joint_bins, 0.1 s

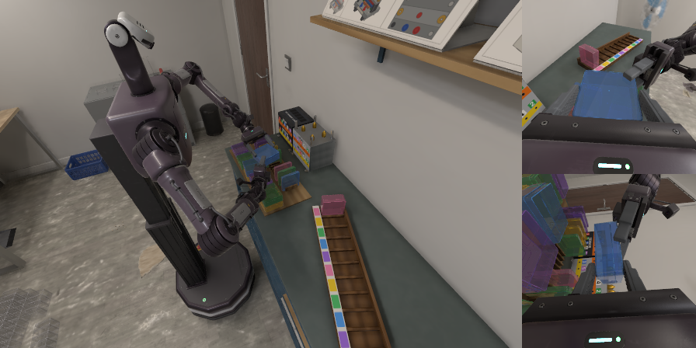R joints 34 51 -89 103 21 22 -45, 433 11 202, 42 91 0, 0 0 100, 44. L joints 75 67 -115 115 1 14 59, 452 76 227, 32 -86 -40, -94 -34 0, 98. Torso joints 899. Base. Camera 257 -844 943, 13 72 -68, 96 -26 -10

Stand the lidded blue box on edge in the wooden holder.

128 128 128 128 128 128 128 87 128 128 128 128 128 128 128 206 128 128 128 128
